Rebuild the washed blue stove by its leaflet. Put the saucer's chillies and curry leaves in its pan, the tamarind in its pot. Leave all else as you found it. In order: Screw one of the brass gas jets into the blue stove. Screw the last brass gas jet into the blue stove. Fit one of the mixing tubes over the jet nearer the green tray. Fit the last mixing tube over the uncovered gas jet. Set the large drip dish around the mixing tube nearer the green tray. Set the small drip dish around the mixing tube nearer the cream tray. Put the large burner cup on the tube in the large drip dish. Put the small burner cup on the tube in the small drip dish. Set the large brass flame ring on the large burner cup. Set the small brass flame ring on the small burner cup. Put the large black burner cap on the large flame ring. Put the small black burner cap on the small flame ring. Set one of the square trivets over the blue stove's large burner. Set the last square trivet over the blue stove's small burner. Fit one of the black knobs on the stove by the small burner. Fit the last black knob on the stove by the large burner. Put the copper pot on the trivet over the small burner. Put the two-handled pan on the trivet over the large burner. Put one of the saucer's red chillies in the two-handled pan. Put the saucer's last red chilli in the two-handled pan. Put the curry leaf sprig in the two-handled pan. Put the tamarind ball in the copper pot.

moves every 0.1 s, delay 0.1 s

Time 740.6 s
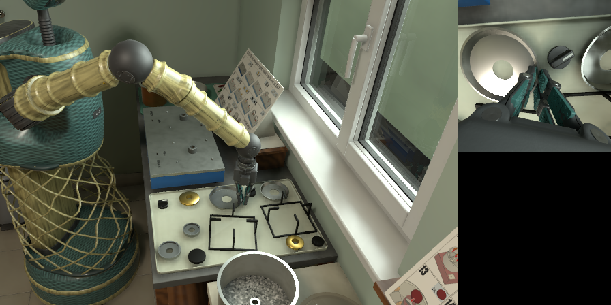C535 R527745532499600500599501486008e441607507

R500492500500500502500
R499481500501500507500e498500494
R498464503502500513500e498500495
R495453509502499518500e500499502
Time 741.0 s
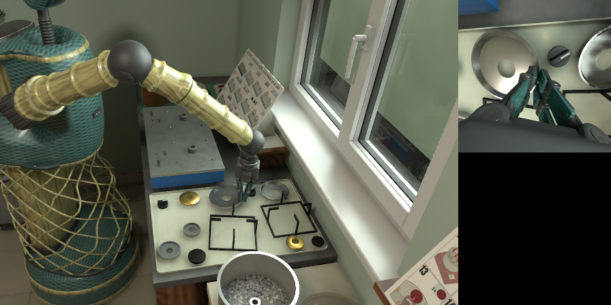C535 R526739532492600501599508486007e441607506

R490450523502498519500e502495512
R485455537502497516500e503491519
R480468550501496510500e501486524
R476482558501496505500e499484525
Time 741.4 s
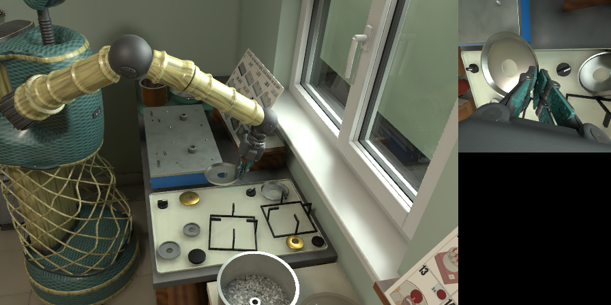C535 R522720543469595503595531490006e441605510

R475489560500495502500e498483527
R476492560501495501500e499485527
R476492561501495501500e499486528
R476492560500495500500e499487529
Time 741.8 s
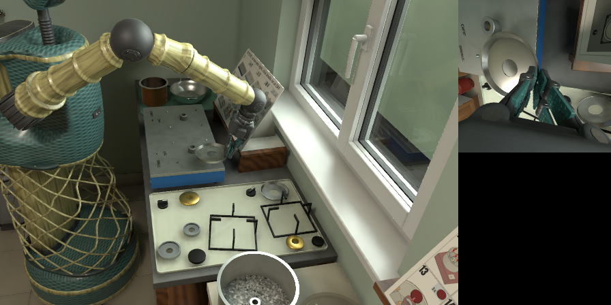C535 R511716568467594501594533497006e440597522

R476493559500495500500e498488530
R476493560501495500500e499490531
R476492560501495501500e499491532
R476492559500496501500e499492533
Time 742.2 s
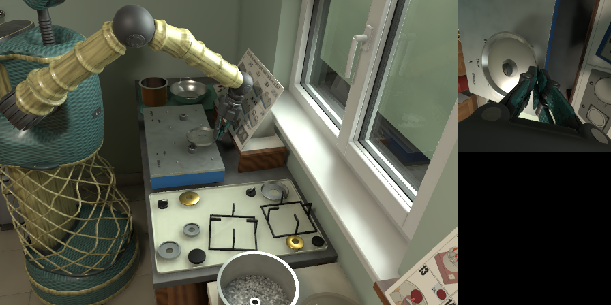C535 R501713593467594498594533504006e439592535

R476493559500496500500e498494534
R476493559501495500500e498495534
R476492559501495501500e498496535
R476492559501495501500e498498537
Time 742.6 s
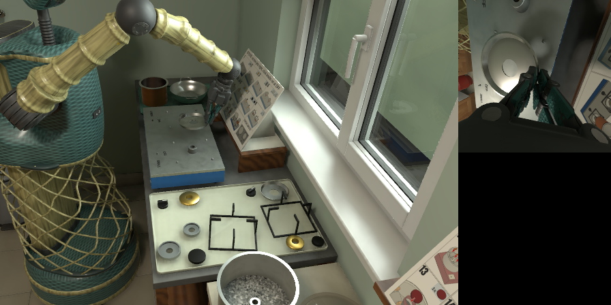C535 R489709622467594495593534512006e438588554

R477495558500495501500e498500537
R478498555500495500500e499502536
R482508544501496500500
R488519530
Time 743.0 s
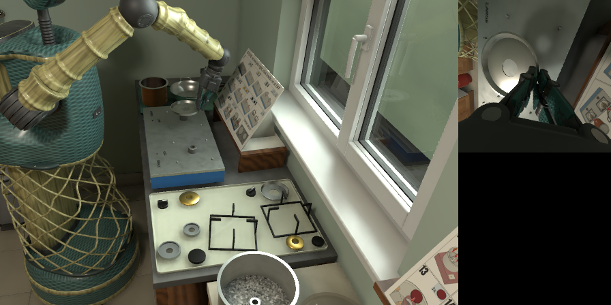C535 R481708643467594492592534518006e437588567

R494523515e509514512
R498520506e512516500
R499511501500500500500e509511496
hold
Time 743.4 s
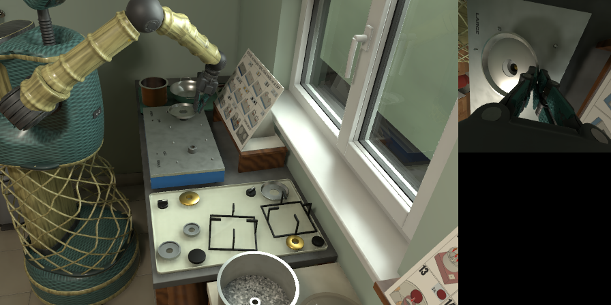C535 R479717649467594493592534519006e441595572

hold
R500500500
hold
R500500500
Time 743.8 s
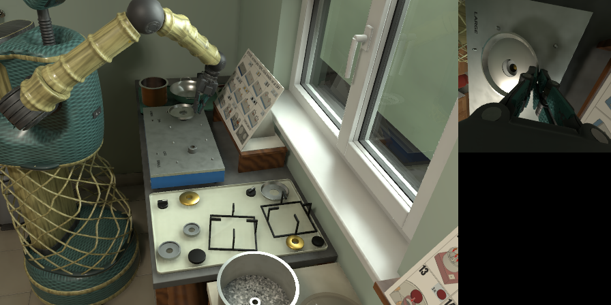C535 R479717649467594493592534519006e441595572

hold
hold
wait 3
R500500500501500501500
R501502499503500501500
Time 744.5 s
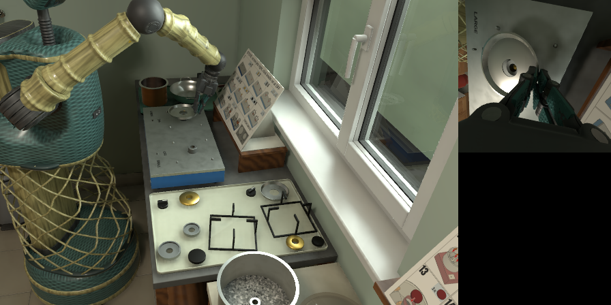C535 R479717649467594493592534519006e441595572

R501504499504500500500
R501504499
R500504500501500500500
R500505501
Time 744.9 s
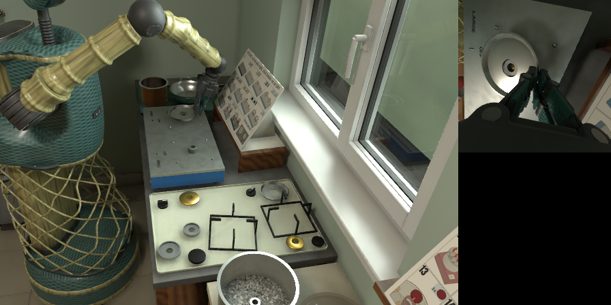C535 R479719648467594497592533520006e442596569

R500506500
R500506500
R500505500
R500505500
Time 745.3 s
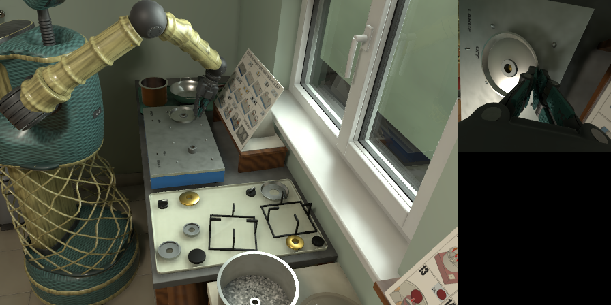C535 R479722648466594497592534520006e443597570

R500505500
R500505500
R500505500
R500505500
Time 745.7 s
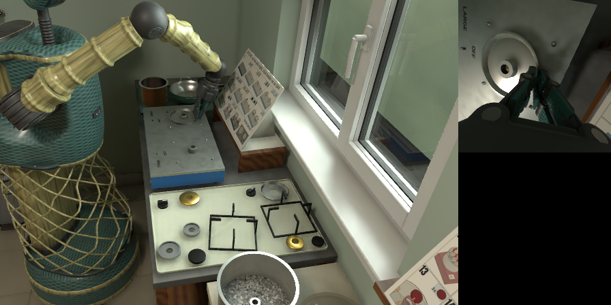C535 R479724648466594497592534520006e444599571

R500504500
hold
hold
R500501500501500500513
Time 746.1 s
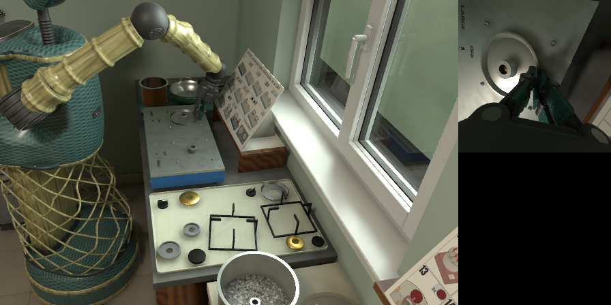C535 R479725648466594496592534520006e444599571

R500500500501500500515
hold
hold
hold
